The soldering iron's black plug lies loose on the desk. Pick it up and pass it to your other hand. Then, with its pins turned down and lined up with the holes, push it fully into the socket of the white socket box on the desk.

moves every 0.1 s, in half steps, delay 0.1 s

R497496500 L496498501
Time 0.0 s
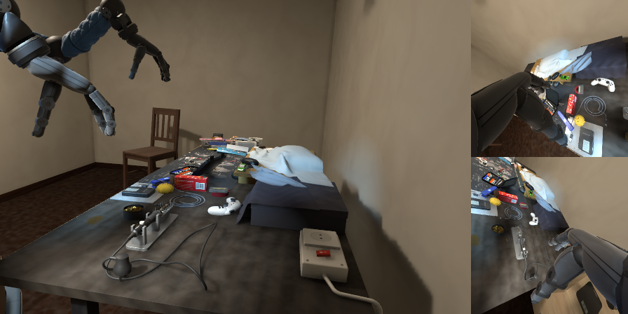C512 R422520395500600500582500557096t517487622i529606624m506607625r482607621e363499320 L428490509500600500418500443096t517513622i529394623m506393625r482393621e341469529

hold
Rr501490501
Rr504458495
Rr505436468 L497496500
Rr504446448
Rr501474453
Rr500496474
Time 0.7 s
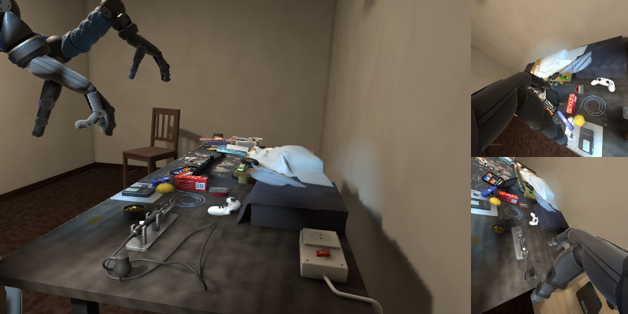C512 R422520395500600500582500557096t517487622i529606624m506607625r487544594e363499320 L428490509499600500418499443096t517513622i529394623m506393625r482393621e341468529

Rr500500492
Rr500500497
Lm500502500
Lm500519499r501511502
Lm500544486r504542495
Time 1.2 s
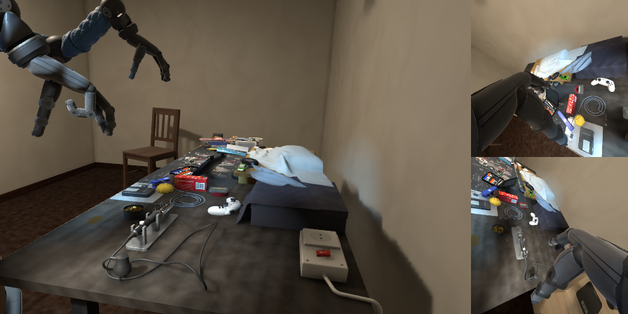C512 R422520395500600500582500557096t517487622i529606624m506607625r487540567e363499320 L428490509499600500418499443096t517513622i529394623m506394625r482393621e341468529

Li500501500m500556464r505564468
Lm500544457r504554450
Lm500520467r501527455
hold
Lm500502493r500501492
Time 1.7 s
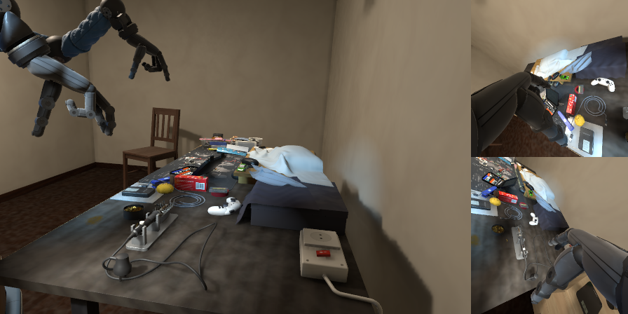C512 R422520395500600500582500557096t517487622i529606624m506607625r487540567e363499320 L428490509499600500418499443071t517513622i529395624m506456581r487461574e341468529

Rt500501500 Lm500501496r500499495
R505520490496496496500t500506502i499494501m500494500 Lm500500497
R515554472490488490500t500511502i499489501m500488500 Lr500499497
R521576461488484484500t500514502i499489501m500488500
R523582460486484483500t500511500i499488500m500488500
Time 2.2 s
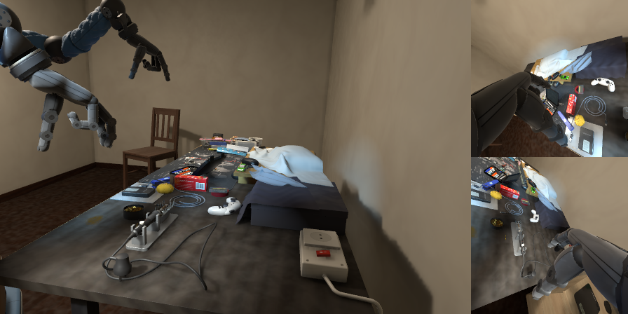C512 R425528391505600495579499561087t517495624i528597625m506599625r487540567e359500319 L428490509499600500418499443071t517513622i529395624m506456575r487460567e341468529

R520580465486482483500t500509499i499488500m500488500
R515576475485480481500t500509499i499489500m500488500
R505564487482478478500t500512500i499489500m500488500
R494548503482478478500t500513500i499488500m500488500
R485534516482478478500t500511500i499488500m500488500
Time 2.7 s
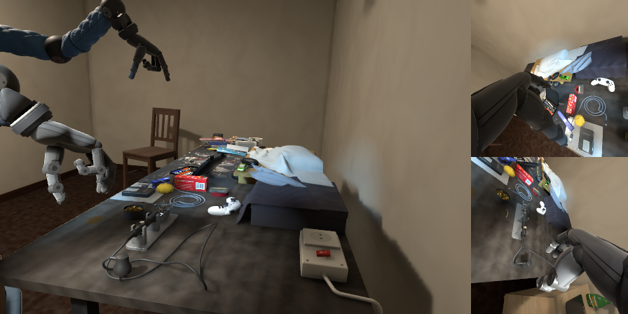C512 R430548384524596484565496575053t517511624i527581625m506581625r487540567e349502319 L428490509499600500418499443071t517513622i529395624m506456575r487460567e341468529

R476524527482478481500t500510500i499489500m500488500
R473518533482478481500t500509500i499494500m500495500
R475518532484478480500t500504500i500498500m500498500
R478522529484478480500t501510498i499492498m500493498r500500499
R479526525484478480500t500501500i500499500m500497500r500501500
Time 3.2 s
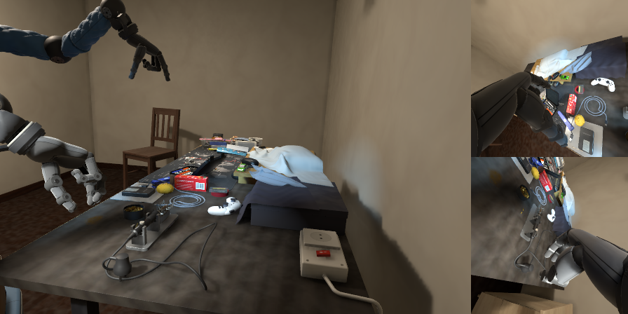C512 R425555391546586476548499588029t517524624i525569625m506570625r487540567e344506322 L428490509499600500418499443071t517513622i529395624m506456575r487460567e342468529

R484534518484478480500t500506499i500496499m500497499
R490544510484478480500t501517495i499493498m500493497r500500498
R494550503484478480500t499499500i500502500m500501500r500499500
R494552500482478481500
R494538500486484485500t499489503r500500501
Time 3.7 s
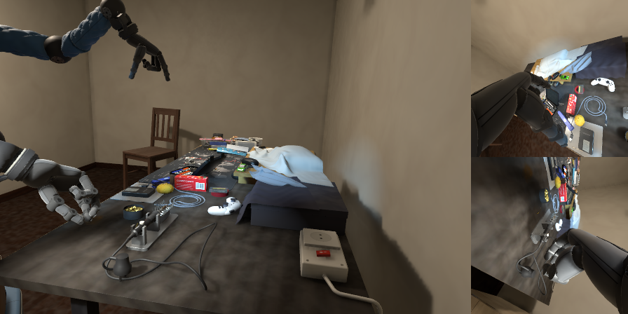C512 R424567394566571475529506595012t517535621i525563623m506563623r487540566e339510325 L428490509499600500418499443071t517513622i529395624m506456575r487460567e342468529

hold
R497500500
R497498500500500500500
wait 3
R497496500
R496494501
hold
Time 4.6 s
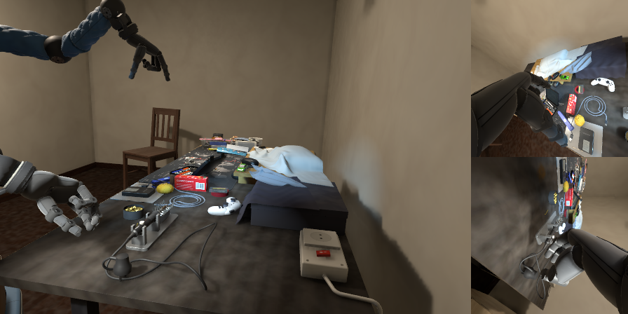C512 R424570394571566476524510597025t517526624i525567624m506566624r487540567e337512327 L428490509499600500418499443071t517513622i529395624m506456575r487460567e342468529

R497496500
R497496500
hold
R500504497503498500500t500503500i500498500m500498500
R516532488511494500500t500504499i500499500m500499500
R532556481520490501500t501508498i500498499m500498499r500500498
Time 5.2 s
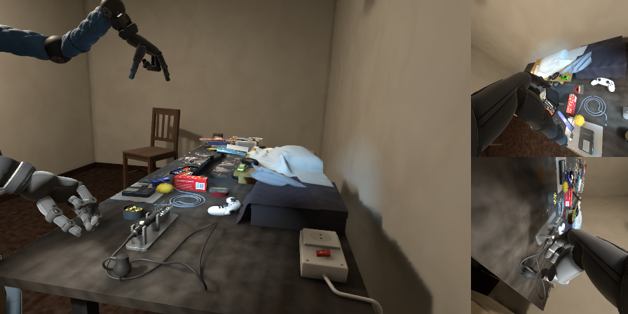C512 R424571394571567478523508597023t517527624i525567624m506566624r487540567e337511326 L428490509499600500418499443071t517513622i529395624m506456575r487460567e342468529

R539560480520490501500t500501500i500501500m500501500r500500501
R536552483515492502500t500503500i500499500m500499500r500500499
R529538490t501506499i500497500m500497500r500500497
R520522495503498500500t501510497i500495499m500495499r500500497
R510508499t500497501i500502501m500501501r500500501
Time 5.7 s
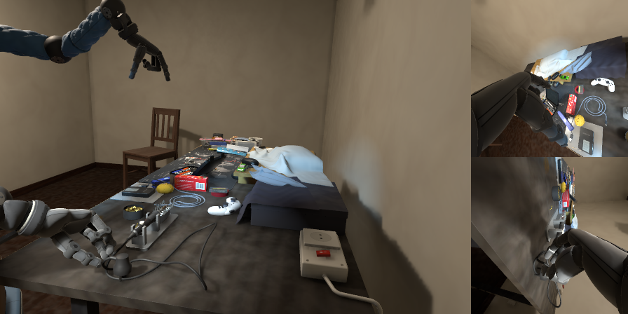C512 R434586390571570491517495598013t517534622i525564624m506563624r487540564e347512327 L428490509499600500418499443071t517513622i529395624m506456575r487460567e342468529

Rt499493502i500501501m500502501r500500503
hold
Rt500500501i500497500m500497500
Rt500505500i499495500m500495500
Ri500495500
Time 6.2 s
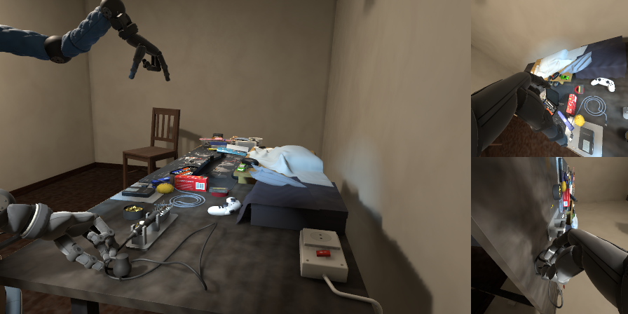C512 R435587390571570492517495598016t517531624i525563625m506563624r487540567e349512327 L428490509499600500418499443071t517513622i529395624m506456575r487460567e341468529

Rt500505500i499495500m500495500
Rt500504500i499494500m500495500
Rt500504500i499494500m500495500
Rt500505500i499494500m500495500
Rt500505500i499493500m500495500
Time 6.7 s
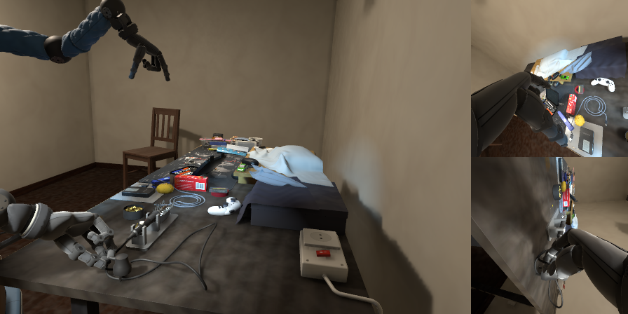C512 R435586390571570492517495598003t517536624i524556625m506556625r487540567e349512327 L428490509499600500418499443071t517513622i529395624m506456575r487460567e341468529

Rt500507500i499492499m500494500
Rt500503499m500493499
Rt500507498i500495498m500496498
Rt501514496i499492498m500493497r500500499
Rt501520494i499491497m500492495r500500497
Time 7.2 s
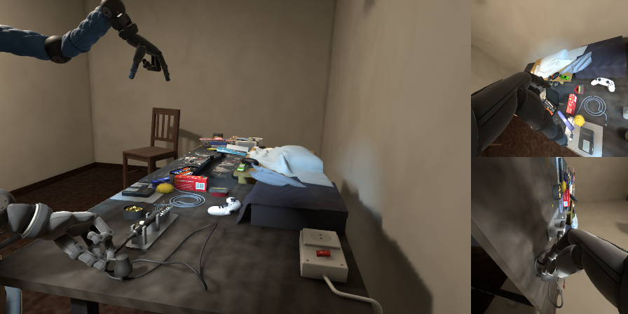C512 R435586390571570492517495598002t517534625i524551625m506554626r487540567e349512327 L428490509499600500418499443071t517513622i529395624m506456575r487460567e341468529

Rt502523493i499490496m500490495
Rr500500497
Rr500500497
Rr500500497
Rr500500497
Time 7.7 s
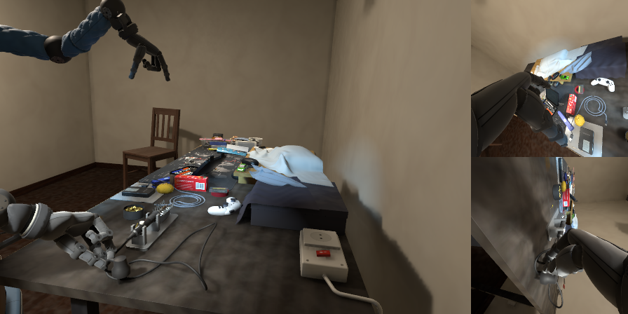C512 R435586390571570492516495598000t517537625i524554626m506554626r487540562e349512327 L428490509499600500418499443071t517513622i529395624m506456575r487460567e341468529

Rr500500497
R497494500
R496476501r500501498
R491456505r500501498
R477436516500502500500
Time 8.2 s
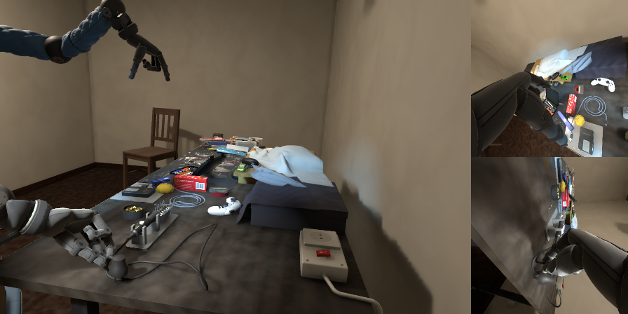C512 R434583390571570492517495598000t517537625i524553626m506554626r487541558e348511326 L428490509499600500418499443071t517513622i529395624m506456575r487460567e341468529

R457430530500504500500r500501499
R436444546500506500500
R422464557499508499500r500501499
R416482562499508499500
R416494562501508499500
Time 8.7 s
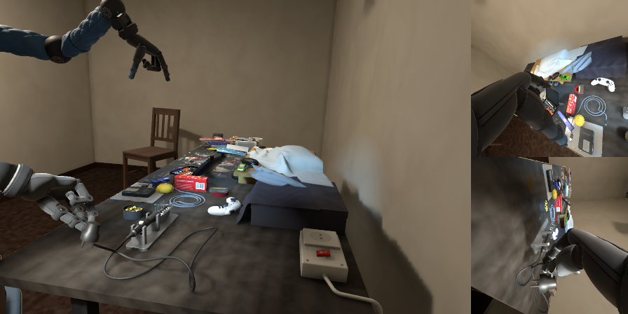C512 R419570401570570488522495598000t517537625i524553626m506553626r486542557e336511326 L428490509499600500418499443071t517513622i529395624m506456575r487460567e341468529

R416508562501508499500
R419524559500506500500
R428544551500506500500
R442554540
R465534524500502500500
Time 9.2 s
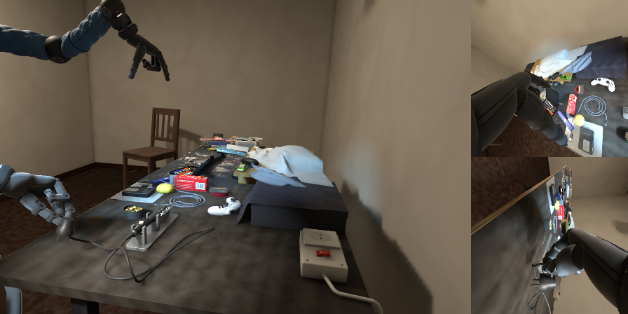C512 R399578416569570483528495596000t517537625i524553626m506553626r486542556e310520346 L428490509499600500418499443071t517513622i529395624m506456575r487460567e342468529

hold
hold
R499498499
hold
hold
R499500501503494494500
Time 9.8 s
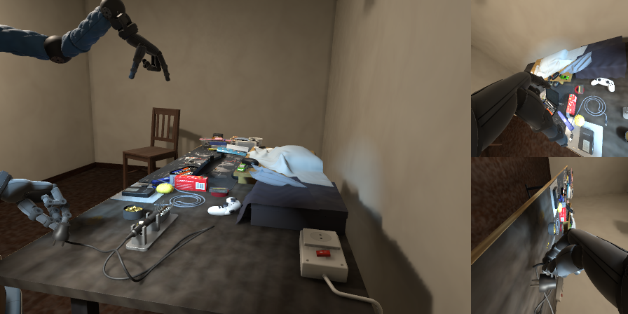C512 R396581418569570483528495596000t517537625i524553626m506553626r486542556e305520352 L428490509499600500418499443071t517513622i529395624m506456575r487460567e342468529

R501506501509486489500
R503510503513480485500
R503508503513478482500
R501510504513480482500
R501512504512480483500
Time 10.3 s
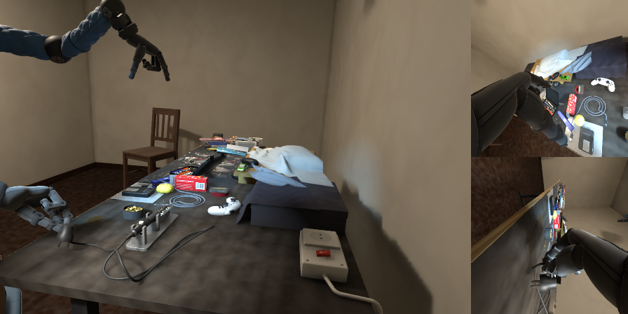C512 R397582419578563498515485598000t517537625i524553626m506553626r486542556e307520349 L428490509499600500418499443071t517513622i529395624m506456575r487460567e342468529

R501516504512482486500
R501522501509486489500
R501518501504492493500
R499508501503496497500
hold
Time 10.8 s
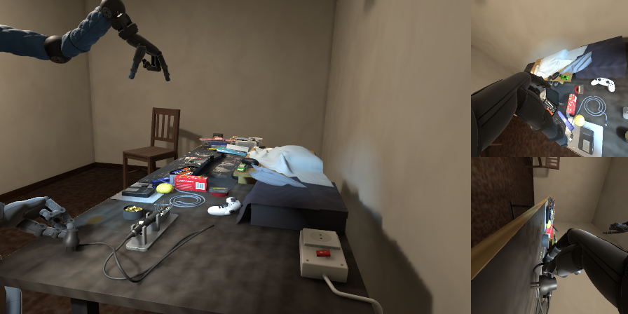C512 R398587420583553515498475597000t517537625i524553626m506553626r486542556e311522350 L428490509499600500418499443071t517513622i529395624m506456575r487460567e342468529

hold
hold
hold
hold
R500500500
hold
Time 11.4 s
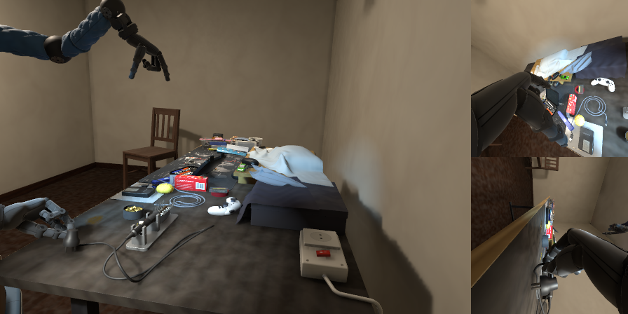C512 R398587421583553516498474597000t517537625i524553626m506553626r486542556e311522350 L428490509499600500418499443071t517513622i529395624m506456575r487460567e342468529

hold
L496502496499502499500i500501501
Rt501516494i499492497m500494496r500500501 L487522474493514498500t500494502i499511502
R497496500t501503497i500502499m500504498r500499505 L478544450486526497500t500489502i498517502
R485488498t500490499i501515501m500514499r500498508 L474552440483532497500t500488502i499514501
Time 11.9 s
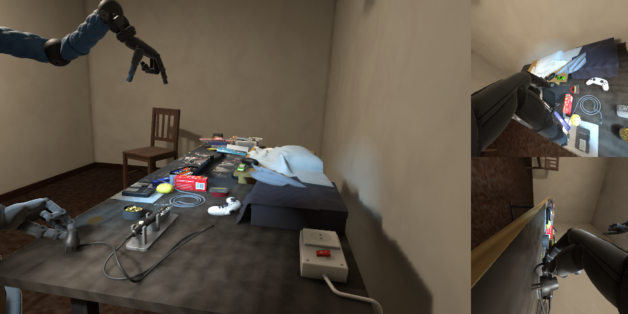C512 R398588421583553516498474597000t517537625i524553626m506553626r486542557e311522350 L426493505500600496414498449065t517511623i528401625m506456575r487460567e341471530

R472476496t500486499i502517500m500517500r500500507 L472550441482532498500t500489500i499510499
R469456493499502501500t500484499i502517498m500514500r500500506 L474550440482532498500t500490499i499509499
R476434492498504504500t500492500i501507499r500499504 L475550441482534498500t500491500i499510500
R493418496498506507500i500502499m500502500r500499502 L476550443482534495500t500489500i500505500
R511410498498506510500t500501500i500499500 L478548444482532495500t500494500
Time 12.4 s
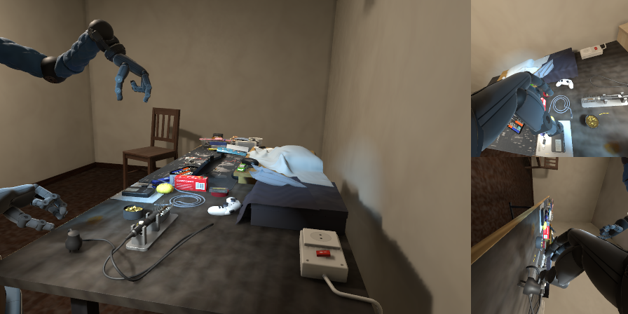C512 R393577419582555514500475597032t517522623i526572625m506570624r487541567e306516345 L420508488499598480402494479039t517493624i527420625m506456575r487460567e335486532

R531412498497508511500t500501500 L476550445482532498500t500489499i499511498m500500498r500500499
R548418499497510511500i500499500 L478548444482532498500t500502500i500502500m500500499r500499500
R561428501498510513500 L478548444482532498500t500498500i500501500
R571440502497510514500 L478548444482532498500t500491499i499508499r500500499
R579450503497510514500 L476548445483532497500t500497500i500499500m500500501r500501500
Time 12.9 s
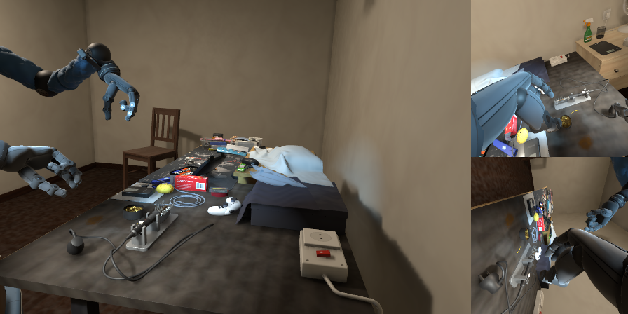C512 R405556419576565506511478597031t517523624i526570624m506571625r487541567e321512331 L414522472493593465401496510030t517487624i526424625m506456574r487459566e329498529

R583456501497510514500 L478548447482532495500
R586462502497510514500 L478550444480532497500r500500501
R588464503498510513500 L476550443482534498500
R588466503498510513500 L476548443483534497500
R586466502495508513500 L476550443483532497500e504518463
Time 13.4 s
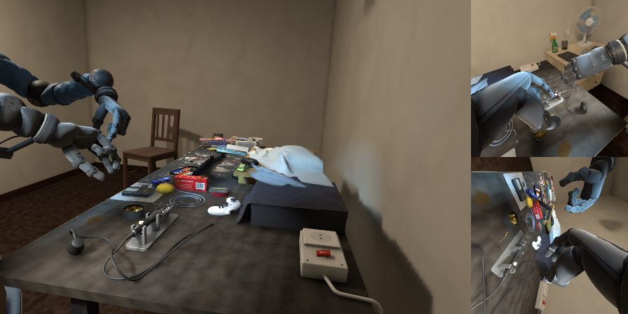C512 R428546419566575497523483596031t517523624i526570624m506571625r487541567e353513329 L409535456482587453409503540028t517484624i526423625m506456575r487460567e326507522

R586466502495508513500 L477552440483532497500e511508465
R586464504497510514500 L477552440483532497500e518498464
R586464504498510513500 L475554438482532498500e524492458
R579466503498508513500 L476550443483530497500e529490451
R548478502498506507500 L486528464489518497500e520492465
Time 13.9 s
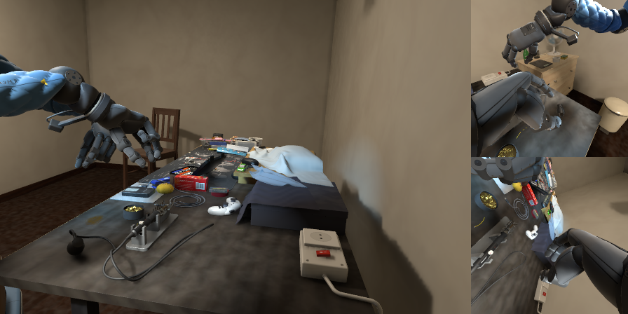C512 R452538419556582489533491594031t517523624i526570624m506571625r487541567e379507334 L402550439469579447425514564028t517484624i526423625m506456575r487460567e330509512

R514490500
L496498501
hold
hold
L497496500
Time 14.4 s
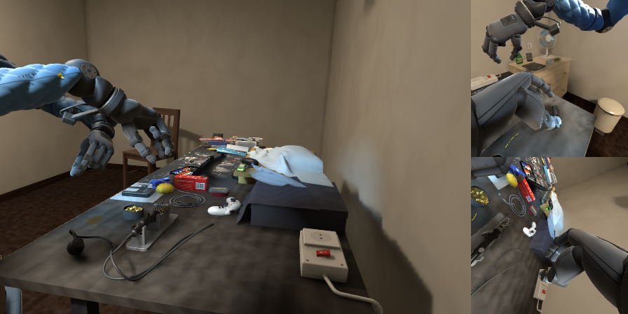C512 R456536419554583487535492593031t517523624i526570624m506571625r487541567e385506337 L401553436467577446428517568028t517484624i526423625m506456575r487460567e332508508

R497496500
hold
Re507506499 Le504508504
R499496501e510510499 L499496501e505514509
Re513514499 L499496501e507520513
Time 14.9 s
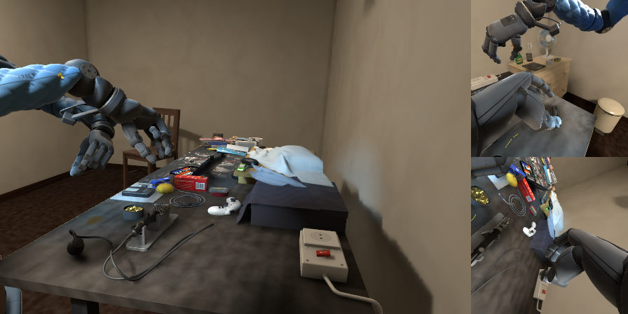C512 R456536419554583487535492593031t517523624i526570624m506571625r487541567e385506337 L401553436467577446428517568028t517484624i526423625m506456575r487460567e332509509

Re511516498 Le505520514
R496494498e513518496 Le507524516
Re516518496 Le508526517
Re517522498 L496496501e509530519
Re518522499 Le509530519
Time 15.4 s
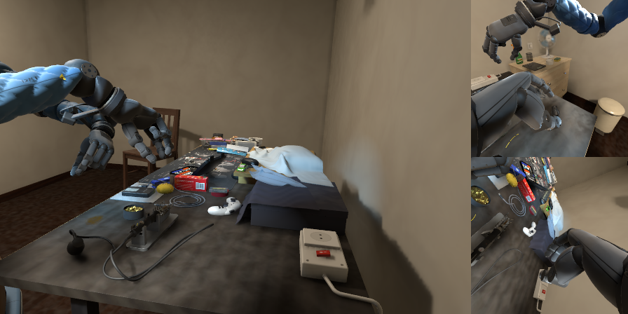C512 R457536419554583487535492593031t517523624i526570624m506571625r487541567e388510336 L402553436467577446428517568028t517484624i526423625m506456575r487460567e333515513

Re518522499 Le511528517
Re518520499 Le512528516
Re518520499 Le514528515
Re518522499 Le514528515
Re518522502 Le514528515
